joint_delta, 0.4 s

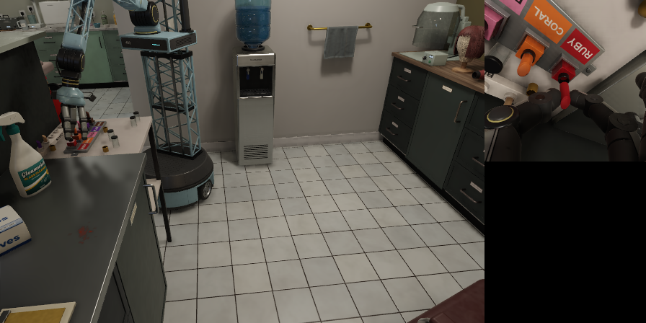R joints -17 60 2 76 -24 30 -31, 916 235 953, 32 -7 -94, 37 93 6, 5, tips 0 -16 174, 30 97 176, 0 13 177, -30 95 176. Torso joints 660. Base. Camera 1719 1396 1486, -78 -37 -50, -41 91 -2

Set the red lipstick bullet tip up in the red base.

R530508534490510507463495t500527486i500499500m500459474r500500500 B500500500
